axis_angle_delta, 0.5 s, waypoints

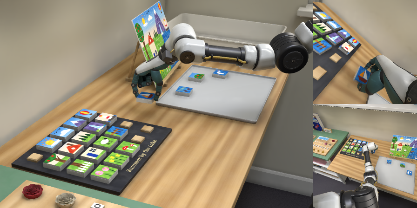R 610 -387 69, 0 0 -100, 86 -50 0, 29, tips 15 17 124, 15 77 125, 7 45 63, -10 43 56, -22 42 51. Base. Camera 907 985 686, -21 -88 -42, -98 22 3

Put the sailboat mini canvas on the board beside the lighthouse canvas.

position: 0.1 0.0 -0.1; gripper: 1.4; thumb: 0.1 0.9 -0.1; index: 0.1 -0.9 -0.1; middle: 0.0 0.0 0.1; ring: 0.0 0.0 0.0; little: 0.0 0.0 0.0
base: 7.9 9.5 -3.3
